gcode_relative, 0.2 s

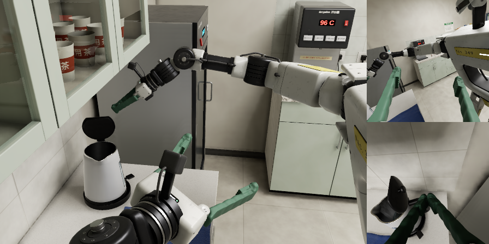R 832 -527 308, 79 17 -59, 21 -98 1, 0. L 410 106 511, -42 -91 -7, -84 41 -36, 124. Camera 391 569 831, 14 -88 -45, -99 -16 -1

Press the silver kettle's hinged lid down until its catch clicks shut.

T1 G91 G1 X6.7 Y4.1 Z-2.9 A0.0 B0.0 C0.0 S0.1
T2 G91 G1 X0.0 Y-0.1 Z0.0
